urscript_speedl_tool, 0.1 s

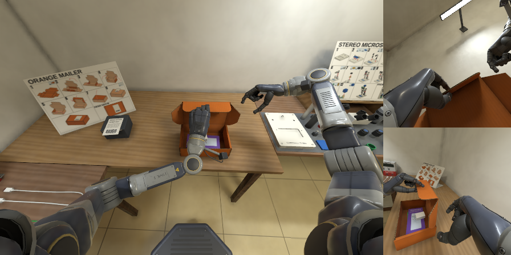R 258 391 479, -52 84 -18, -70 -29 66, 35, tips 15 12 125, 15 81 126, 6 43 74, -10 40 66, -21 39 59. L 62 382 441, 19 25 95, -4 97 -25, 0, tips 14 -42 123, 16 -60 126, 7 -45 63, -10 -43 56, -22 -42 51. Base. Head 0 48. Camera 1359, 0 75 67, 100 0 0

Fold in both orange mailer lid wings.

speedl(in_tool([0.000, 0.000, 0.000, 0.00, 0.00, 0.00]), a=5) # right
rq_move(163) # right
set_thumb([0.000, 0.000, 0.000]) # right
set_index([0.000, 0.000, 0.000]) # right
set_middle([0.000, 0.000, 0.000]) # right
set_ring([0.000, 0.000, 0.000]) # right
set_little([0.000, 0.000, 0.000]) # right
speedl(in_tool([0.017, -0.064, -0.114, -0.58, 0.03, -0.04]), a=5) # left
rq_move(249) # left
set_thumb([0.003, 0.034, 0.008]) # left
set_index([-0.008, -0.025, 0.005]) # left
set_middle([0.000, 0.000, 0.021]) # left
set_ring([0.001, 0.007, 0.020]) # left
set_little([-0.003, 0.010, 0.010]) # left
set_base([0.000, 0.000, 0.00])
set_head([0.00, 0.00])
